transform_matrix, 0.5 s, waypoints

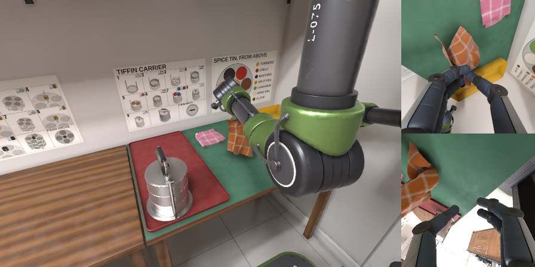R 330 -110 119, 10 55 -83, -80 -45 -39, 32, tips 0 -25 145, 12 24 147, -12 24 147. L 490 41 227, 26 -46 -85, 84 -32 43, 0, tips 0 4 146, 12 -5 147, -12 -5 148. Base. Camera -114 466 570, 80 -33 -50, -40 -92 -4
right matrix: 0.588 -0.803 0.097 0.330 -0.704 -0.449 0.550 -0.110 -0.398 -0.392 -0.829 0.119; gripper: 0.032; thumb: 0.000 -0.025 0.145; index: 0.012 0.024 0.147; middle: -0.012 0.024 0.147
left matrix: 0.469 0.843 0.261 0.490 0.828 -0.317 -0.462 0.041 -0.307 0.434 -0.847 0.227; gripper: 0.000; thumb: 0.000 0.004 0.146; index: 0.012 -0.005 0.147; middle: -0.012 -0.005 0.148
base: 0.000 0.000 0.000

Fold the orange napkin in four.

right thumb: 0.000 -0.026 0.145; index: 0.012 0.025 0.146
left matrix: 0.479 0.833 0.277 0.489 0.838 -0.340 -0.427 0.043 -0.262 0.436 -0.861 0.227; gripper: 0.001; thumb: 0.000 -0.019 0.132; index: 0.012 0.012 0.138; middle: -0.012 0.015 0.137
